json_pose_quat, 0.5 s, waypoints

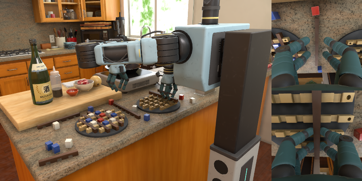R 320 -73 50, 0 1 -100, 3 -100 -1, 8, tips 19 -12 130, 19 13 131, -19 12 130, -19 -12 130. L 470 155 120, 0 0 -100, -4 -100 0, 28, tips 19 22 131, 19 -22 131, -19 -22 131, -19 22 131. Base. Camera -426 784 469, 73 -61 -32, -65 -76 -2
{"right": {"position": [0.320, -0.073, 0.050], "rotation": [0.007, -1.000, -0.017, -0.002], "gripper": 0.008, "thumb": [0.019, -0.012, 0.130], "index": [0.019, 0.013, 0.131], "middle": [-0.019, 0.012, 0.130], "ring": [-0.019, -0.012, 0.130]}, "left": {"position": [0.470, 0.155, 0.120], "rotation": [0.000, -1.000, 0.022, 0.000], "gripper": 0.028, "thumb": [0.019, 0.022, 0.131], "index": [0.019, -0.022, 0.131], "middle": [-0.019, -0.022, 0.131], "ring": [-0.019, 0.022, 0.131]}, "base": [0.000, 0.000, 0.000]}

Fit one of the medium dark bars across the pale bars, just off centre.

{"right": {"position": [0.319, -0.073, 0.036], "gripper": 0.000, "thumb": [0.019, -0.001, 0.125], "index": [0.019, -0.007, 0.121], "middle": [-0.019, -0.004, 0.122], "ring": [-0.019, 0.005, 0.122]}, "left": {"gripper": 0.027, "thumb": [0.019, 0.021, 0.131]}}
